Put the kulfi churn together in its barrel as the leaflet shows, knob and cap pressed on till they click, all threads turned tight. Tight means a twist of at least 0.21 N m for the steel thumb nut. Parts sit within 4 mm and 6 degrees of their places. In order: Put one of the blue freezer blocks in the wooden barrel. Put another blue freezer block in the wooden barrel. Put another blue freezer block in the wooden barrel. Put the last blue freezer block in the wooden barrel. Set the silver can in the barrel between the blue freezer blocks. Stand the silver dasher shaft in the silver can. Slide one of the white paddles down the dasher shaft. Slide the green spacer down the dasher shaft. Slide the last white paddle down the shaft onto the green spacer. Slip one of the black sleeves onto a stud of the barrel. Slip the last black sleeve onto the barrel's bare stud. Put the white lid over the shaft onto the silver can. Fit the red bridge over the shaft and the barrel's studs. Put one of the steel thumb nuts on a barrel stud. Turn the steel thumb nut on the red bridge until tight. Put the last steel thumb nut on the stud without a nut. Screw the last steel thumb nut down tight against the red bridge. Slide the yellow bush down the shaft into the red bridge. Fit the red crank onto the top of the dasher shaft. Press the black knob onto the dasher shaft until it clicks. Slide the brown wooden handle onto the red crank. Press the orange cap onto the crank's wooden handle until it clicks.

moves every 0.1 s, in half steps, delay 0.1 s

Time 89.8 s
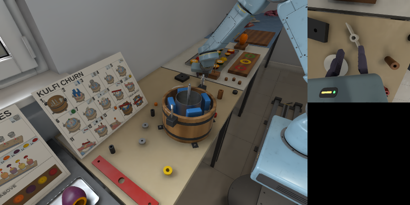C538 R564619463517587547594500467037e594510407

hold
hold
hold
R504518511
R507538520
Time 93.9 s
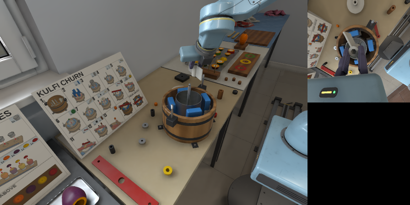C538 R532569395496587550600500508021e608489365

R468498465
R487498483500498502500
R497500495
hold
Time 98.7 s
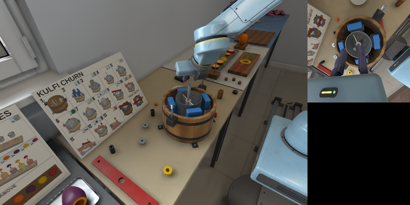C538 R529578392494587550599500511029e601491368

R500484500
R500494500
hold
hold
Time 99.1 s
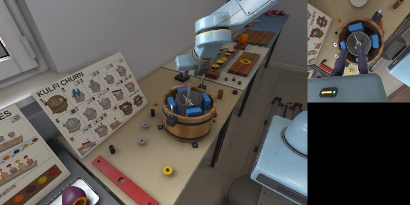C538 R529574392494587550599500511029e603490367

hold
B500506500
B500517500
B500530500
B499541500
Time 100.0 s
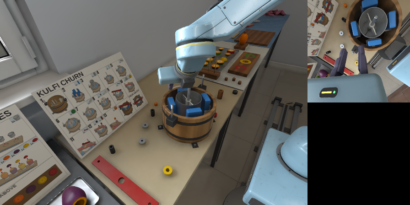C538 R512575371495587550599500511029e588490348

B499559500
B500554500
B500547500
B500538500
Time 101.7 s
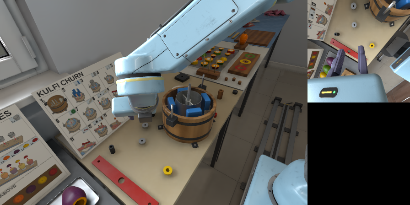C538 R484582345497590543600500506035e556495324

R432574524475512501500
R434574524475512501500
R432574526475512501500
R432572526475512501500
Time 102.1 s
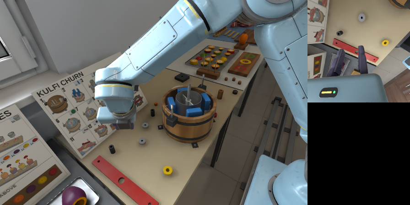C538 R469598350501597526600500498035e539508338

R432570526475512503500
R434568524477512504500
R443560522479510504500
R457544514485506503500
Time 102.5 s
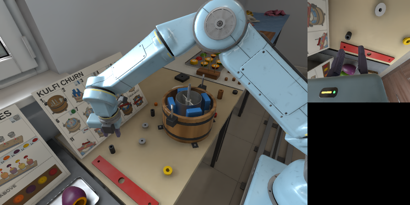C538 R455614356501600508599500488035e527525349

R473526511491504502500
R487510504
hold
hold
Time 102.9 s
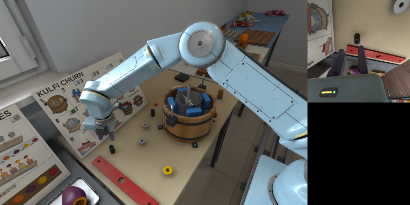C538 R448621358500600500599500485035e522534353

hold
hold
R503522494
R506546489
R506556489
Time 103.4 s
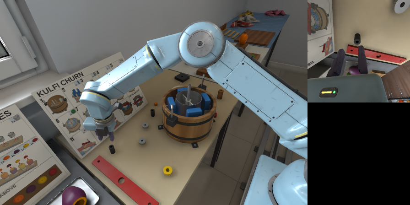C538 R448622358499600500599501485035e522535354

R505552493
R500540498
R496526501e492522509
R496512501
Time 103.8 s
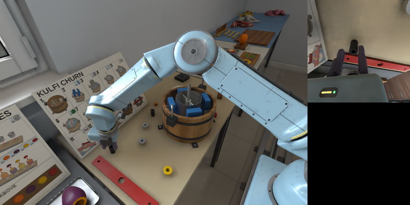C538 R449633356500600500599500485035e519539354

hold
hold
R500500500500500500465
hold
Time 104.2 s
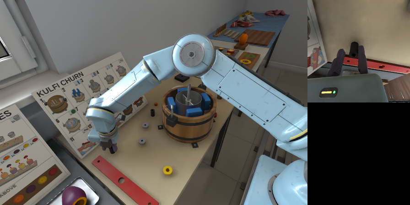C538 R449635356499600500599501485035e519541355

hold
hold
hold
hold
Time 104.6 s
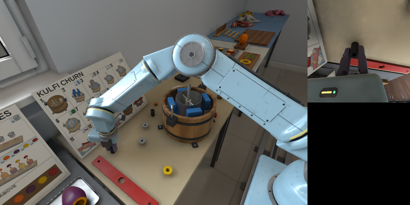C538 R449635356499600500599501485018e519541355

hold
hold
R508478501500506500500
R520456502500518500500
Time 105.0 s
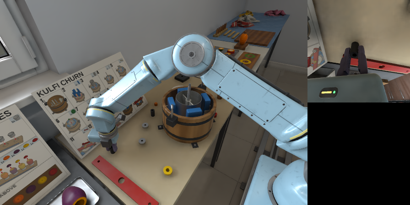C538 R449635356499600500599501485018e519541355

R544436506500542500500
R565428510498564498500
R577422512498574498500
R581424513500576500500
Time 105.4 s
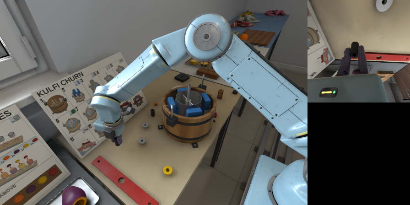C538 R458622358499600500590500457018e527528354

R583426513500576500500
R583426513498576498500
R583426513498578498500
R581426513500576498500
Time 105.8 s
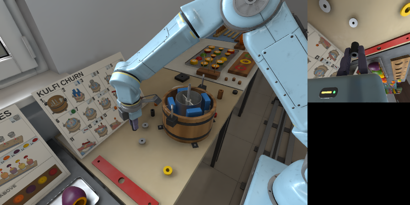C538 R475606361499600500552500415018e543511348

R581426511500576498500
R582424509498576498500
R578428508498572500500
R570436509500566500500
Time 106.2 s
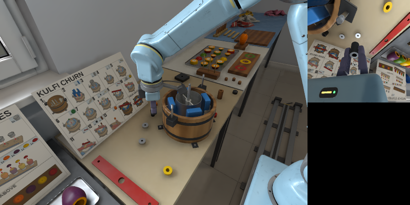C538 R493590363500600500497500400018e559497337

R552452506500548498500
R534468502498528498500
R516484503
R504494501500502500500
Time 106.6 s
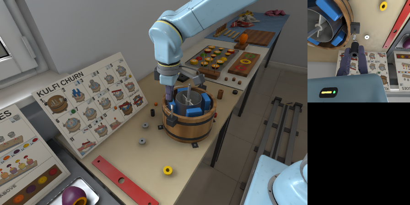C538 R505579364500600500461500408018e569492328

hold
hold
hold
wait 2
R502516500
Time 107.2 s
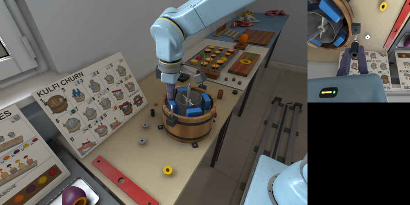C538 R505578364500600500460500408018e569491328

R504530501
R502530500500502500500
R502526498
R500524500
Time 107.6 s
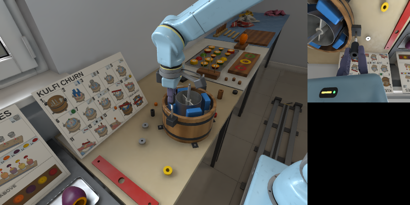C538 R506583364500600500460500408018e568492329

R500526500
R500538500
R500548500
R500550500
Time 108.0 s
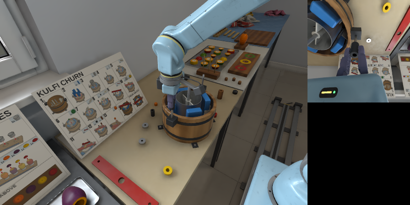C538 R506589364500600500460500409018e566493331

R500542500
R500532500
R500520500
R500510500
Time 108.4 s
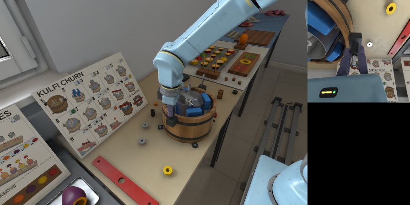C538 R506599364500600500459500409018e562496335

hold
hold
R500504500498500500510
R500504500498500500508
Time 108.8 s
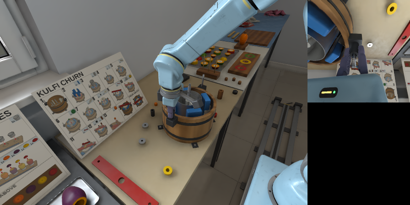C538 R506600364500600500459500409018e561496335

hold
hold
hold
hold
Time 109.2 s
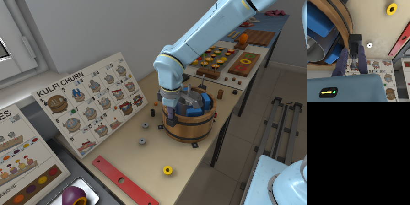C538 R506600364500600499459499409026e561496336

hold
R498482498
R497466495
R499454496
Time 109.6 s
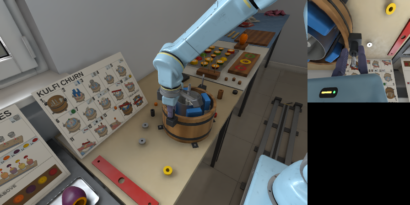C538 R505597364500600499459499409026e562496335

R500450502
R497448507
R491456517500496500509
R477484538500478500500
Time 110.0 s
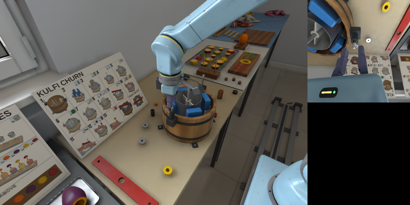C538 R505587365500600500460500408026e566493331

R467516559500456500500e474528560
R460544572500440500500
R461560576500432502500
R464570575500430502500
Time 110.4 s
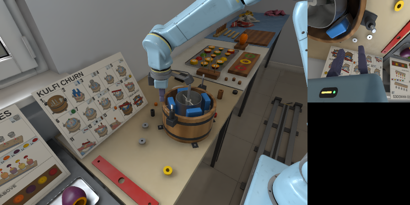C538 R498591378500600499494499400035e561499342

R466572575502430500500
R470574574502428500500
R474576573500428502500
R483574570500432502500
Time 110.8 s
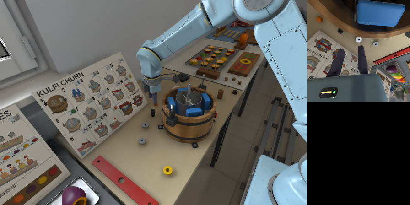C538 R491607394501600500546499411035e553512359

R490568563502440502500
R499550547502456502500
R505532529502474500500
R504516513
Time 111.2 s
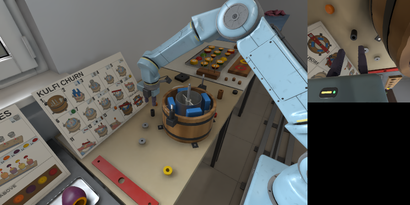C538 R489620406500600499576500436035e551525372

hold
R500500500500500502500
hold
R500500500500500500500
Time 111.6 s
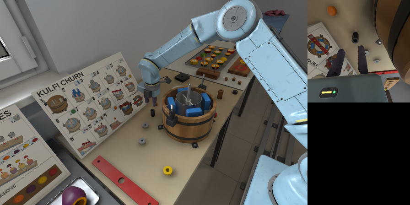C538 R490621407499600500578500438035e551527373

hold
hold
R500522500
R502546498
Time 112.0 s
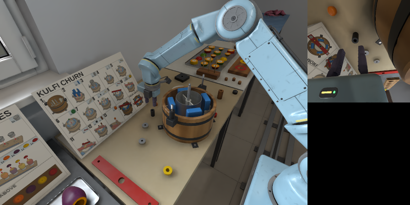C538 R490621407500600500578500438035e551527373

R503556496
R500552498
R498540502
R497524504
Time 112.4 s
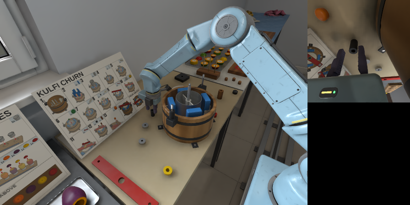C538 R490633406500600500578500438035e548532376

R500510502
hold
hold
R500500500500500500465
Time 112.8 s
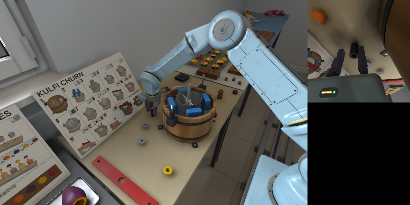C538 R490635407500600500578500438035e547534377

hold
hold
hold
hold
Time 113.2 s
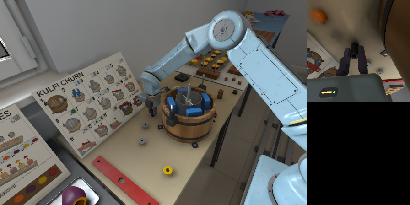C538 R490635407500600500578500438019e547534377

hold
hold
hold
R504478503
